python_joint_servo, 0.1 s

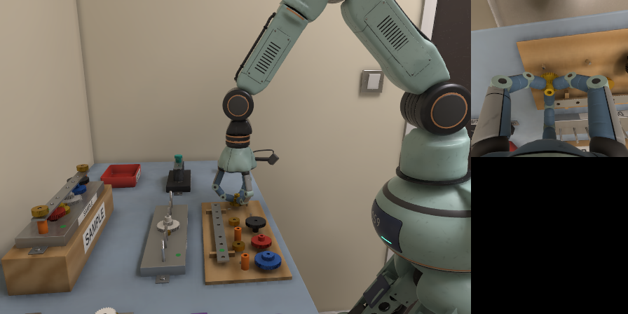R joints 4 29 112 1 31 -62, 440 -35 874, 1 0 -100, 56 83 0, 12, tips 0 -14 132, 12 7 131, -12 7 131. Torso joints 277. Base. Camera 507 792 1236, -7 -96 -28, -100 7 1
arm.servo_j([0.076, 0.500, 1.957, 0.024, 0.543, -1.074])
arm.gripper.move(0.012)
arm.move_thumb(0.000, -0.014, 0.132)
arm.move_index(0.012, 0.007, 0.131)
arm.move_middle(-0.012, 0.007, 0.131)
torso.move(0.277)
base.move(0.000, 0.000, 0.000)

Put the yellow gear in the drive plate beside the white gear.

arm.servo_j([0.025, 0.491, 1.886, 0.009, 0.623, -1.019])
arm.gripper.move(0.000)
arm.move_thumb(0.000, -0.011, 0.130)
arm.move_index(0.007, 0.004, 0.128)
arm.move_middle(-0.006, 0.004, 0.128)
